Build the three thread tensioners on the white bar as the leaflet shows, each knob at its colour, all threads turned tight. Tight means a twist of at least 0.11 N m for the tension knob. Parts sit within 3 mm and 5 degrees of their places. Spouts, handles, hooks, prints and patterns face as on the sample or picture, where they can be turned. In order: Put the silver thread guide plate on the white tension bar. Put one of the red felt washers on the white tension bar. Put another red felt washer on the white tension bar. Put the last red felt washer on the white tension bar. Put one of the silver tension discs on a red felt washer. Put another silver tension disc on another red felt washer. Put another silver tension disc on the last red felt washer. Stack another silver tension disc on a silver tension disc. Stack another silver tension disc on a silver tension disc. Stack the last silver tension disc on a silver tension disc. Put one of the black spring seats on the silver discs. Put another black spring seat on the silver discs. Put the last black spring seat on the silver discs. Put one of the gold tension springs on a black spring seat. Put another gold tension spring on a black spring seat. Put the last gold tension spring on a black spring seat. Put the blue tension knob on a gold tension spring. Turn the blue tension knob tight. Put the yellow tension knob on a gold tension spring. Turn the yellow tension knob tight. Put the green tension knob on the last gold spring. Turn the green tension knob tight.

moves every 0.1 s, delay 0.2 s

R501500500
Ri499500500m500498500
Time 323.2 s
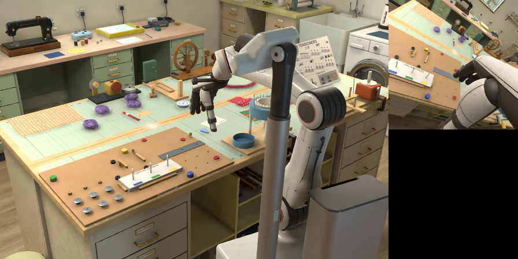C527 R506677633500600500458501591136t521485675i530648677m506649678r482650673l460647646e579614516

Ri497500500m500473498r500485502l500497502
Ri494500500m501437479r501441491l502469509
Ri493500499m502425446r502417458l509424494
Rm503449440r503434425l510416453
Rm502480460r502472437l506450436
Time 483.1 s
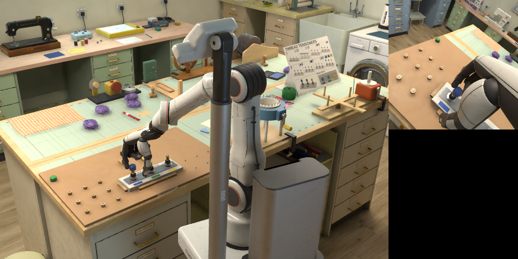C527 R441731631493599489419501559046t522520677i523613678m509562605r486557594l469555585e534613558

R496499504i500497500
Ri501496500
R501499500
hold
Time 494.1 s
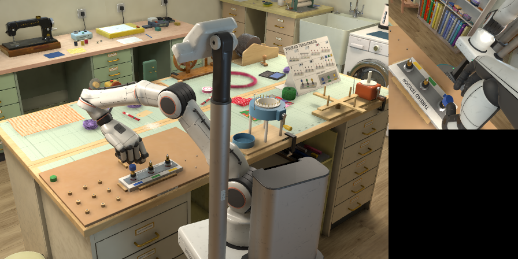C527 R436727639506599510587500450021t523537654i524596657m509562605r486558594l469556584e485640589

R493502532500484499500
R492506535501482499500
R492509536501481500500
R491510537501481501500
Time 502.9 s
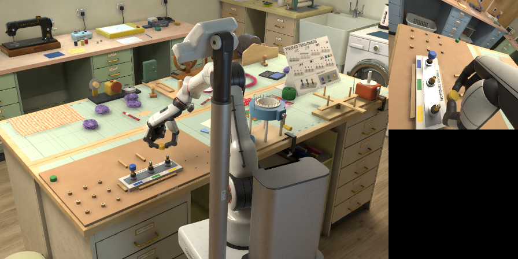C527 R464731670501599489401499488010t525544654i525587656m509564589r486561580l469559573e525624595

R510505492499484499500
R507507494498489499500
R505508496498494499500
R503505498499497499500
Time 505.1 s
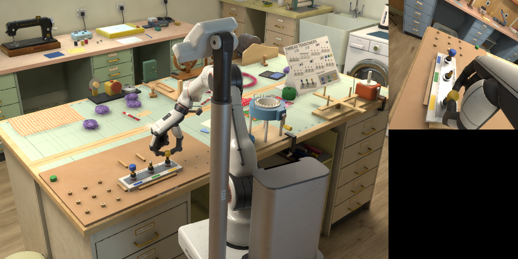C527 R469737666504599488405500470010t525544653i525586656m509564589r486561580l469559573e524628601

R503500498501548500500
R503499498501545500500
R502499498502534500500
R502499498502523500500
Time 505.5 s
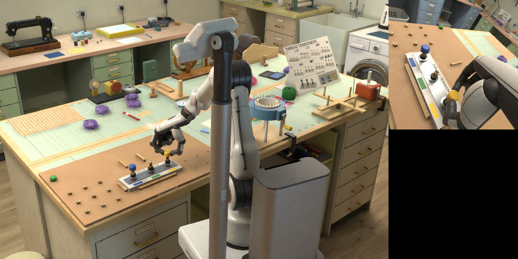C527 R469737666497599487403501526010t524544653i525586656m509564589r486561580l469559573e529619586

R501500498502513500500
hold
hold
hold
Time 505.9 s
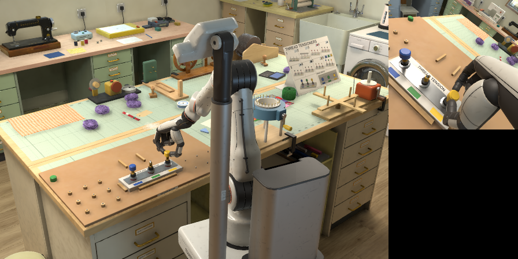C527 R470737666493599490420500560010t524544654i525587656m509564589r486561580l469559573e531616575

hold
R501499499t501505498i501495498
Rt500499500i500499500
R500498499i500501500
R501497499t500499500i500501500
R502497498t500498500i500502500
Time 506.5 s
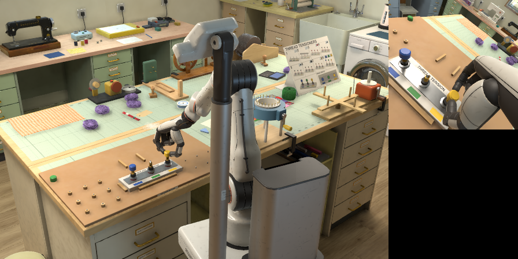C527 R470737666493599490420500560011t524543654i525588657m509564589r486561580l469559573e532615575

R502496498t500497500i500502499
R503495497t500492501i499509499m500499506r500499502l500499502
R504493497t498488507i497516503m500498510r500497509l501497508
R505492496t495487515i496520514m500498510r500499507l500499506
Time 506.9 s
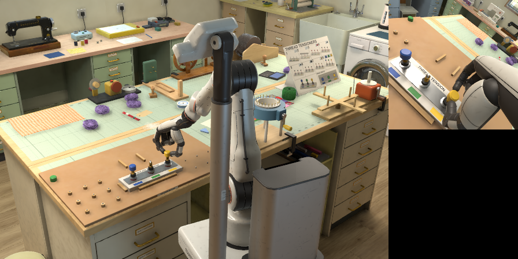C527 R470736666493599490420500560015t524541654i525591657m509564589r486561580l469559573e532615574

R505492496t498486519i498511519m500500508r500499503l500499503
R504493496t502493513i500502513m500500506r500500503l500500502
R504493497t502498506i501499506
R504494497i500501503r500500503l501500502
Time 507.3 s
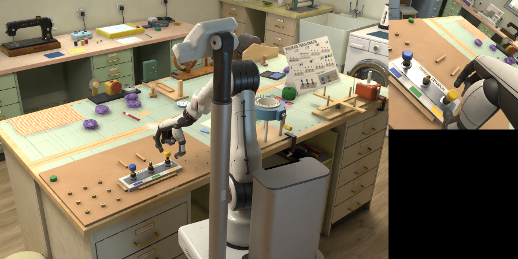C527 R472733664493599490420500560042t520524670i521613671m509561601r486559587l469557579e533614571

R503496498t500499501i500502501r500500503l501500502
Rr500500503l501500502
Rt499498500l500500502
Rr500499502l500499502
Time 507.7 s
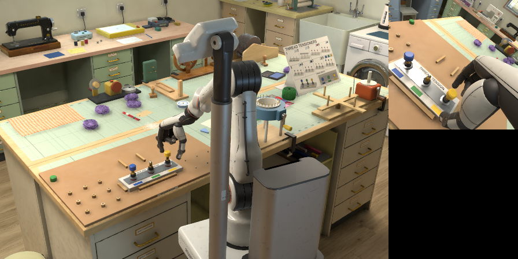C527 R473731663493599490420500560044t522522676i521613678m509561605r486558591l469556582e534614568

Rl501499501
hold
Rl501500500
hold
R500499499
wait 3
R505499497
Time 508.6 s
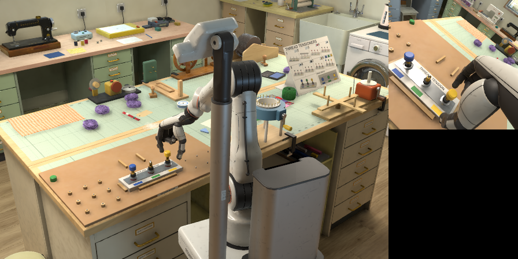C527 R473731663493599490420500560046t521520676i521613678m509561605r486557594l470555584e534614569

R510498495
R513498499
R515499504
R518500503
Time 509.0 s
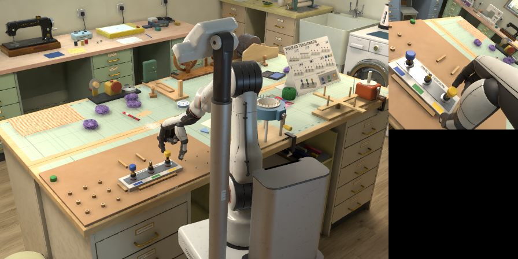C527 R475730662493599490420500560047t521520676i521615678m509561605r486557594l470555584e535614567

R518499498i500494500
R515499490
R511500485i501493500
R504500482i502493500
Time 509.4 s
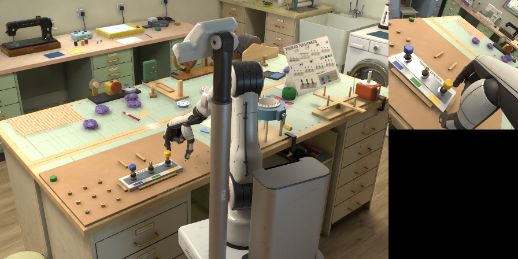C527 R482730663492599491420500560048t521520676i520617678m509561605r486557594l470555584e536614566

R496500481i502495501
R490500484499499500500i503498501
R486500489i502503501
R484500496i501505500
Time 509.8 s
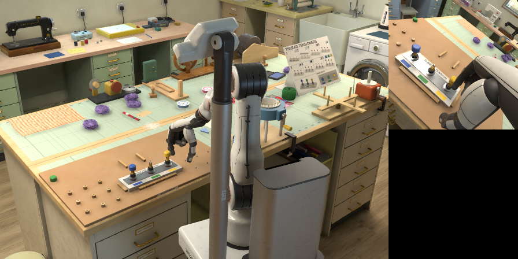C527 R483730656492599491420500560043t521520676i521607678m509561605r486557594l470555584e537613560

R484500502i500507500
R487500509i499509500
R492500515i498509500
R498500517i498508500
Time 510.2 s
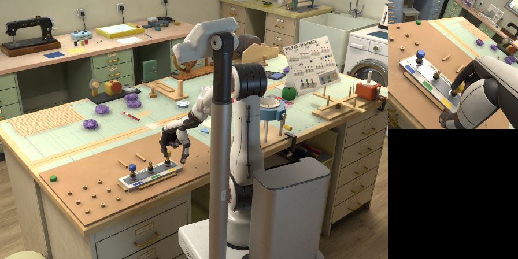C527 R476730655493599490420500560043t521520676i523608678m509561605r486557594l470555584e537613560

R504499517
R511499514i498501500
R514500511i498498500
R516500505i499496500
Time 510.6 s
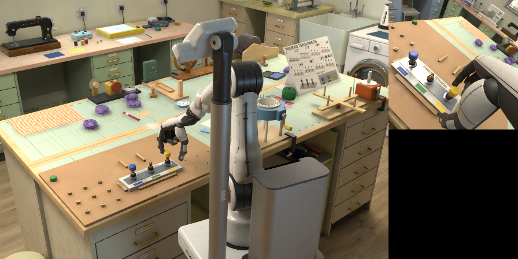C527 R475730661493599490419500559048t521520676i522618678m509561605r486557594l470555584e535613566

R517500498i499495500
R515499491i500494500
R511499485i501493500
R503500482i502494500
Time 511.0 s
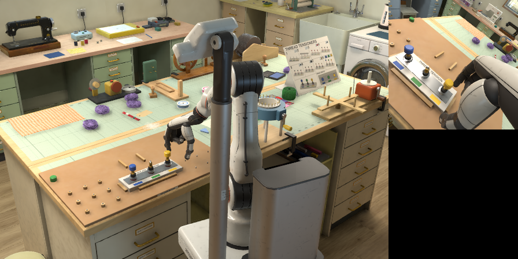C527 R482731663492599490420500560048t521520676i519618678m509561605r486557594l470555584e536614567

R496500482i503495500
R490500484
R486500488i502503500
R483500495
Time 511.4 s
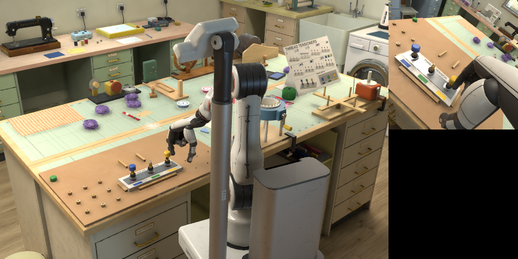C527 R483730656492599490420500561044t521520676i521608678m509561605r486557594l470555584e537613561

R483500502i501506500
R486500510i500508500
R491499515i499509500
R499500517i498508500
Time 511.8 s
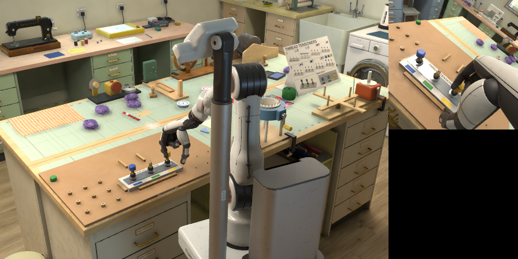C527 R476731655493599490420500560043t521520676i523608678m509561605r486557594l470555584e537613560

R505499517
R510499514i497500500
R514500510i498498501
R517500505i499496501
